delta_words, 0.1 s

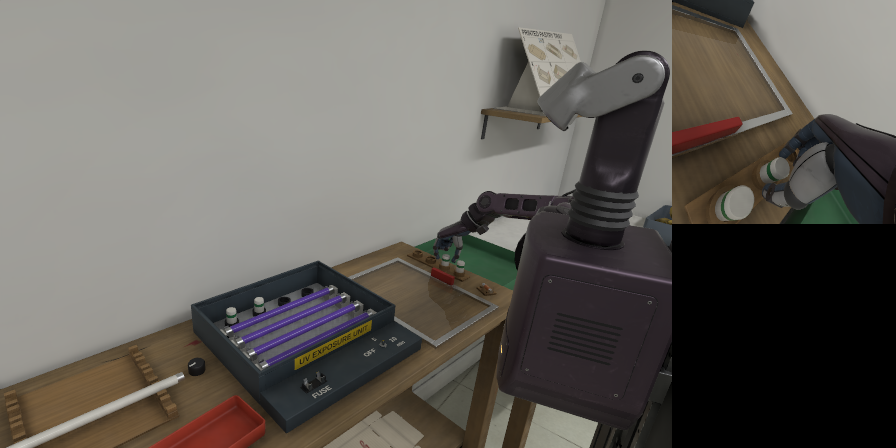R 342 551 1135, 0 100 0, -91 0 41, 20, tips 12 17 105, 13 62 106, 6 36 62, -8 34 56, -18 33 50. Base. Camera 591, 2 38 93, 100 -4 0

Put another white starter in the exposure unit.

R right 0 close 9t501509500i500494500m500500500r500500500l500500500 B500500500
